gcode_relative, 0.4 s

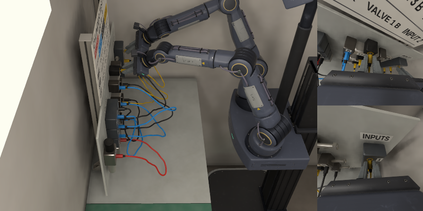R 667 -279 321, 73 -18 -66, -1 -97 25, 13. L 667 -55 383, 72 -29 -63, -1 -91 41, 13. Base. Camera 554 1254 1466, -2 -71 -71, -100 2 0

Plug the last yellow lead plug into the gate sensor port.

T1 G91 G1 X7.8 Y0.3 Z0.8 A0.0 B0.0 C0.0 S0.3
T2 G91 G1 X8.2 Y0.3 Z0.7 A0.0 B0.0 C0.0 S0.0
M100 (base) -0.3 0.0 0.0
